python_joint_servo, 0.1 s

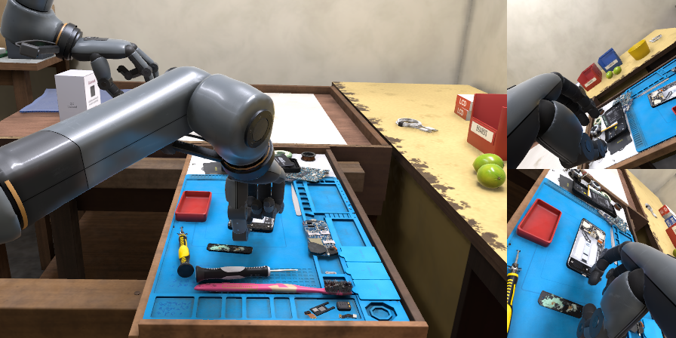R joints 44 38 -27 78 65 -68 -22, 697 -199 30, 1 -1 -100, 68 73 0, 14, tips 17 25 108, 26 67 109, 6 44 75, -13 40 67. L joints 117 73 -119 119 -153 35 -79, 611 126 163, 45 -12 -88, -85 23 -47, 30, tips 16 -23 123, 26 -70 125, 6 -70 125, -13 -40 66. Torso joints 496. Camera 451 -746 353, 39 85 -36, 91 -40 3
right.servo_j([0.765, 0.662, -0.477, 1.353, 1.131, -1.187, -0.389])
right.gripper.move(0.014)
right.move_thumb(0.017, 0.025, 0.108)
right.move_index(0.026, 0.067, 0.109)
right.move_middle(0.006, 0.044, 0.075)
right.move_ring(-0.013, 0.040, 0.067)
left.servo_j([2.046, 1.279, -2.075, 2.076, -2.671, 0.619, -1.376])
left.gripper.move(0.030)
left.move_thumb(0.016, -0.023, 0.123)
left.move_index(0.026, -0.070, 0.125)
left.move_middle(0.006, -0.070, 0.125)
left.move_ring(-0.013, -0.040, 0.066)
torso.move(0.496)

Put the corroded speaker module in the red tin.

right.servo_j([0.693, 0.690, -0.466, 1.466, 1.120, -1.193, -0.353])
left.gripper.move(0.031)
left.move_thumb(0.017, -0.023, 0.123)
